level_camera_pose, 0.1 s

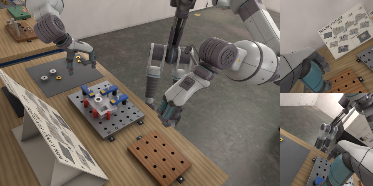R -193 591 838, 3 100 1, 81 -3 58, 60, tips 22 3 154, 22 111 155, 8 54 93. L 167 527 514, 0 100 0, 74 0 67, 28, tips 22 -34 153, 34 -82 155, 9 -82 154. Camera 755, 7 64 76, 99 -12 0
R452648460503600501581497558060t500500500i500500500m500500500 L542632379500600500574500567028t500500500i500500500m500500500

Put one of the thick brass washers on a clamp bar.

R450647461503600501583497556054t499503499i500490496
